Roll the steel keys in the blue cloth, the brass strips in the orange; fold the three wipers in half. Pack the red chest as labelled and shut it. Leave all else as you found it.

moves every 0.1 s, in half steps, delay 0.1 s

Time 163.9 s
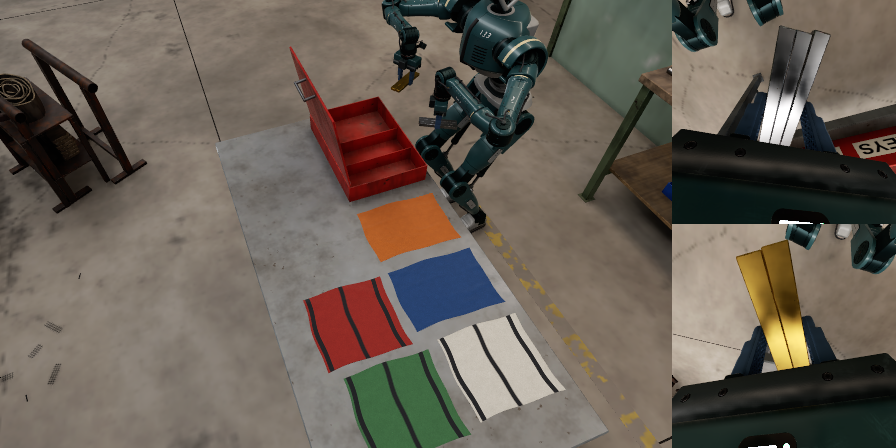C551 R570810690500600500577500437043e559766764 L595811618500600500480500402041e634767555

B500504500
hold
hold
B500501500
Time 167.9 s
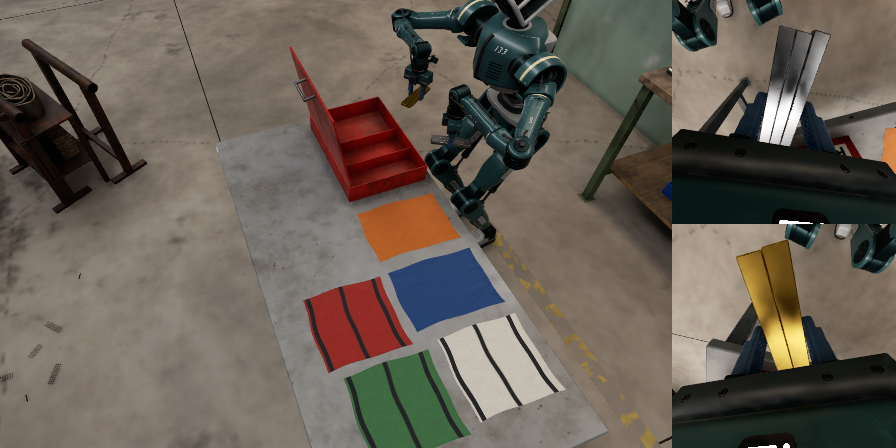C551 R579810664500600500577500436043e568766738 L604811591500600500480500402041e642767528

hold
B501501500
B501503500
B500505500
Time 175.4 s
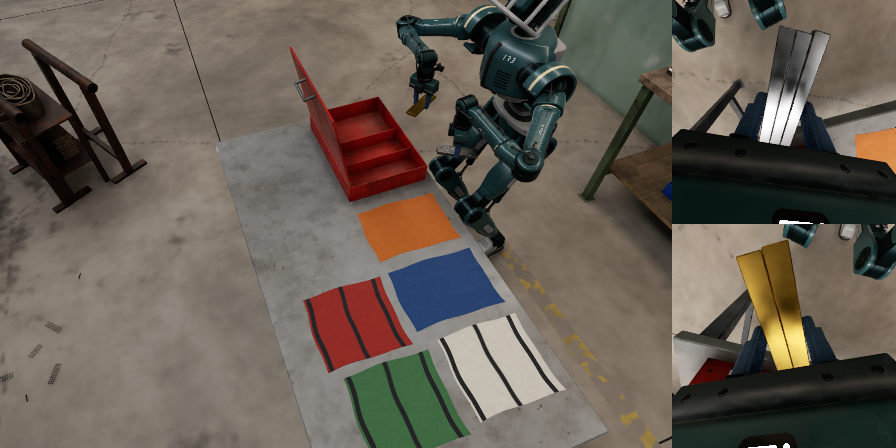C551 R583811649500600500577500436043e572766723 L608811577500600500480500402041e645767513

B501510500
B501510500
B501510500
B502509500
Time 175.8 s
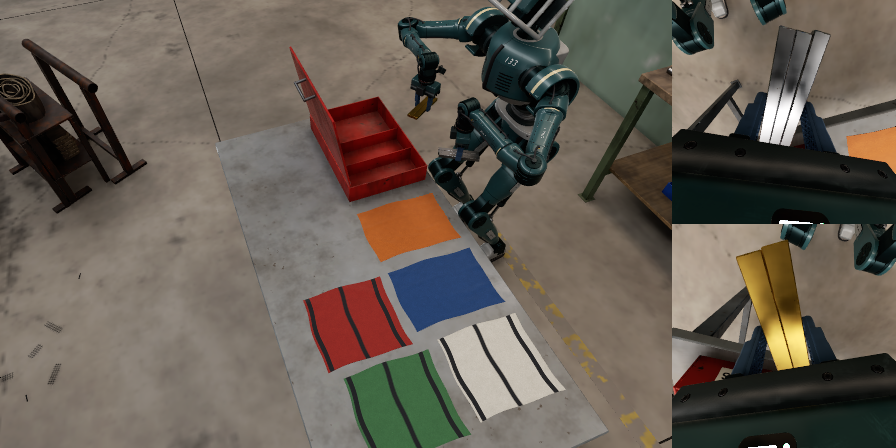C551 R584811645500600500577500436043e573766719 L608811573500600500480500402041e646767509

B502509500
B501508500
B500507500
B501506500
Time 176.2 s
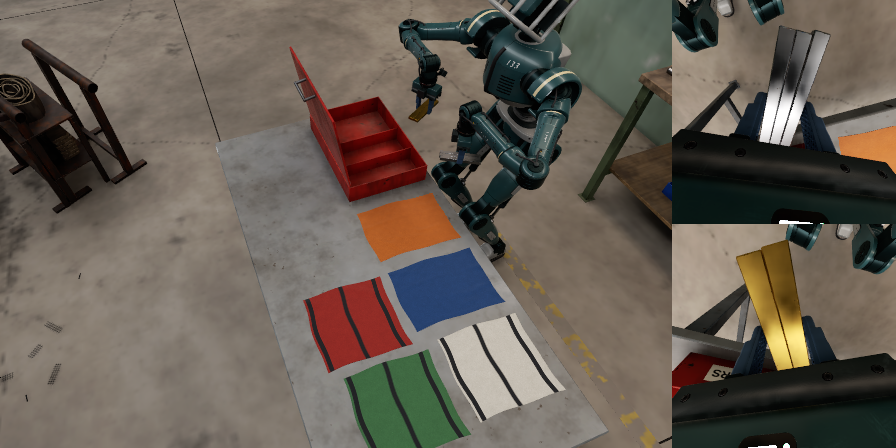C551 R585811641500600500577500436043e574766715 L609811569500600500480500402041e647767505

B501505500
B500504500
hold
hold
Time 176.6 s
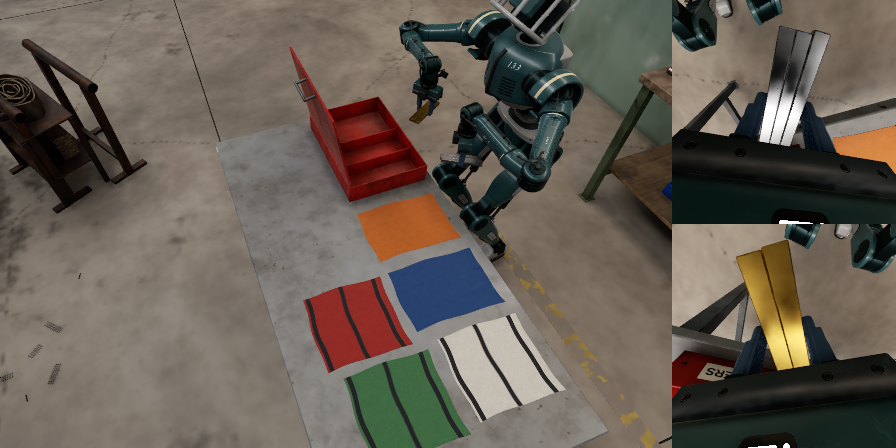C551 R585811639500600500577500436043e574766713 L610811567500600500480500402041e648767504

B501501500
B501503500
B501505500
B501506500
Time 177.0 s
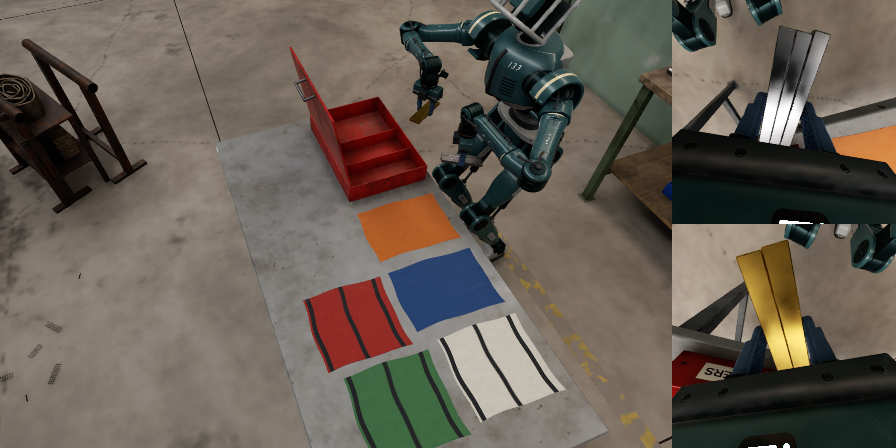C551 R585811639500600500577500436043e574766712 L610811566500600500480500402041e648768503

B501507500
B501508500
B501509500
B501510500
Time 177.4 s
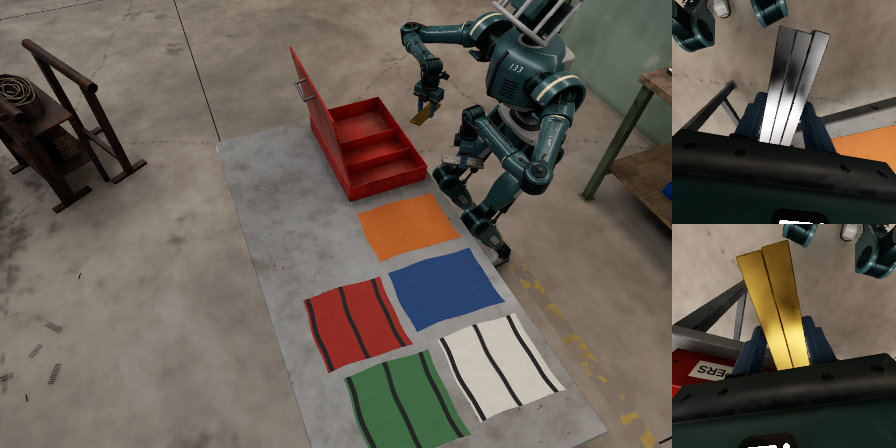C551 R586811635500600500577500436043e575766709 L610811563500600500480500402041e648767499

B501510500
B501510500
B501510500
B501509500
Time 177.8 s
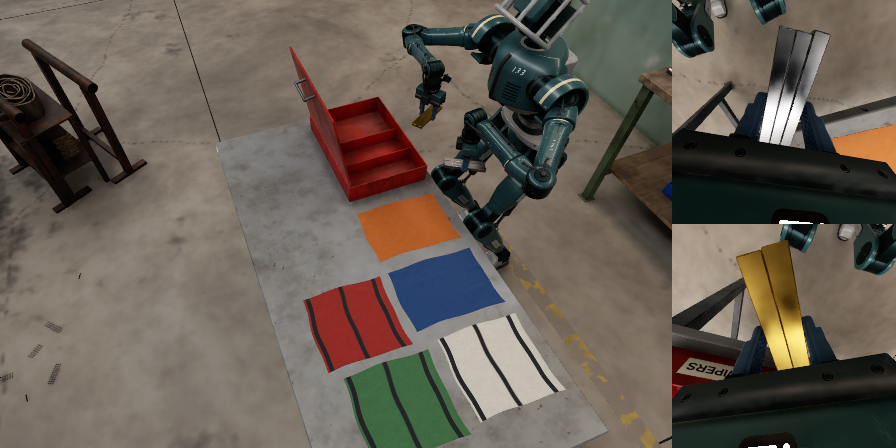C551 R587811631500600500577500436043e576766705 L611811559500600500480500402041e649767495

B501508500
B501508500
B501507500
B501505500
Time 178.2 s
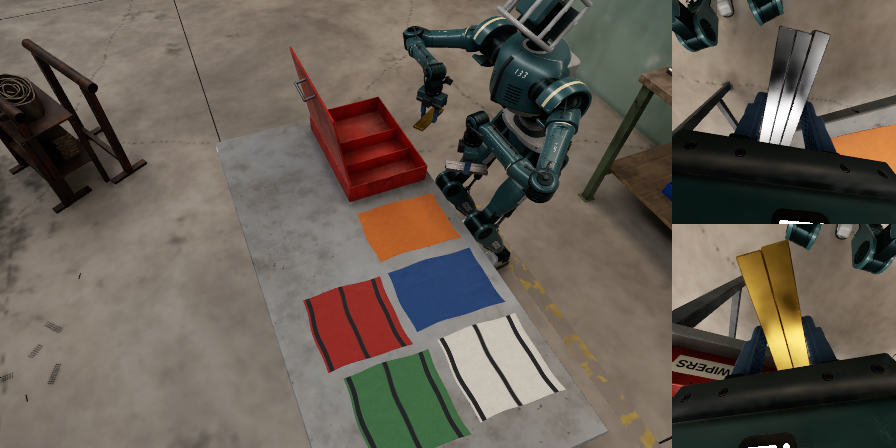C551 R588811627500600500577500436043e577766701 L612811555500600500480500402041e650767491

B501504500
hold
hold
B500501500
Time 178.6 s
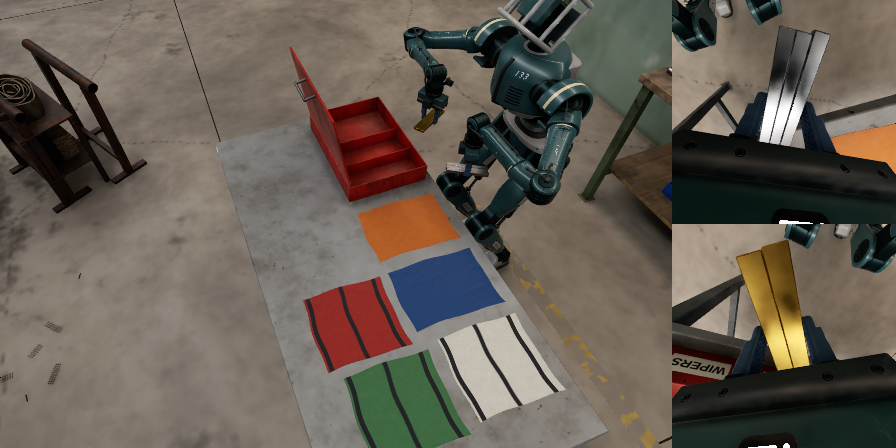C551 R588811626500600500577500436043e577766700 L612811553500600500480500402041e650767490

B500503500
B500504500
B501506500
B501507500
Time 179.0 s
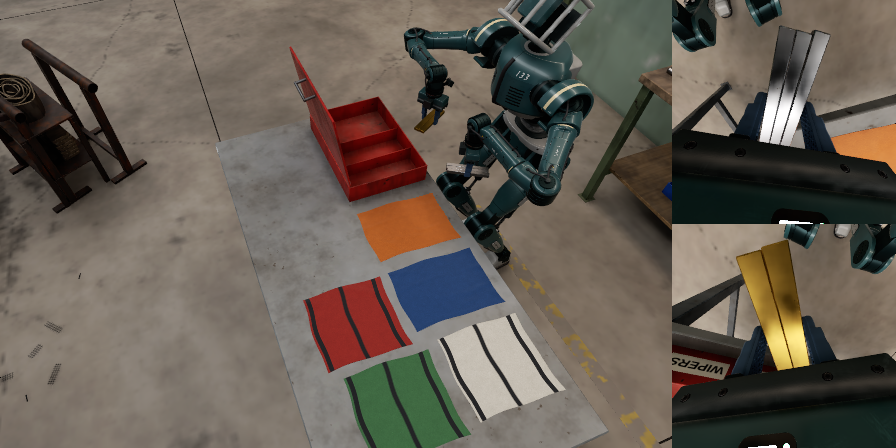C551 R588811625500600500577500436043e577766698 L613811552500600500480500402041e651767489

B501508500
B501509500
B501509500
B501510500
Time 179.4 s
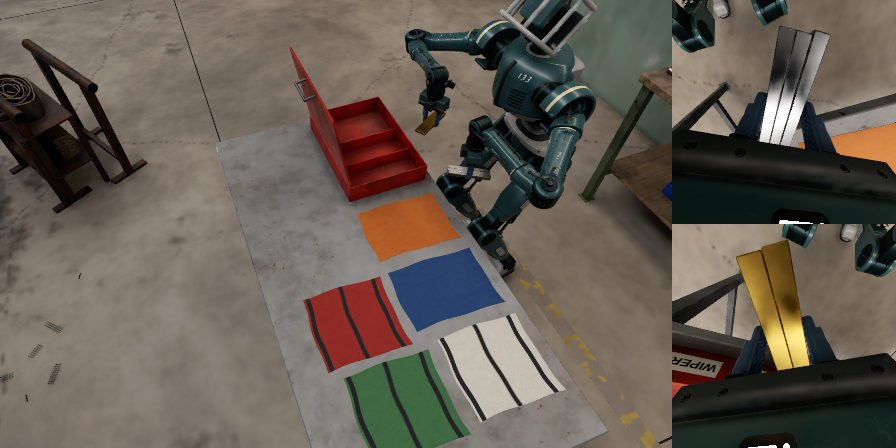C551 R589811621500600500577500436043e578766695 L614811549500600500480500402041e652767485

B501510500
B501510500
B501509500
B501508500
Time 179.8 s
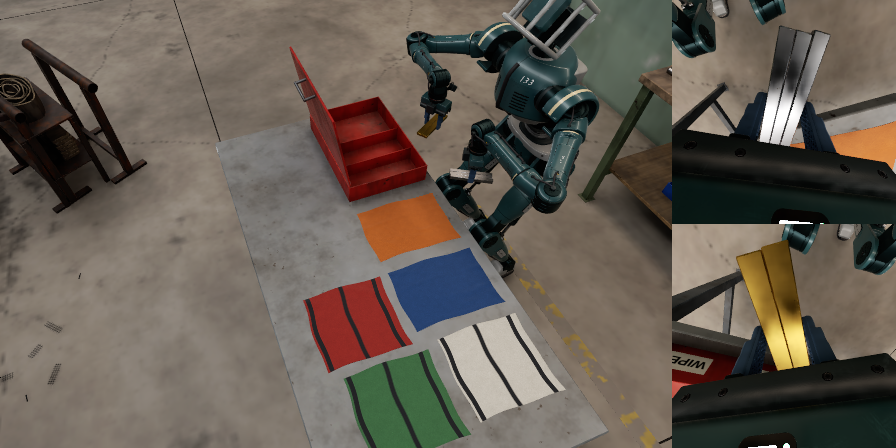C551 R590811617500600500577500436043e579766690 L615811544500600500480500402041e653767481

B501508500
B501507500
B501505500
B501503500
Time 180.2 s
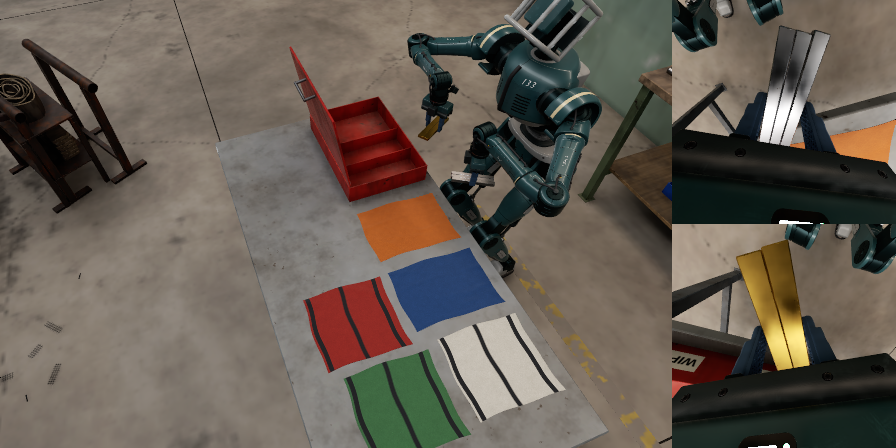C551 R591811613500600500577500436043e580766687 L615811541500600500480500402041e653767478

B500502500
hold
B500501500
B501503500
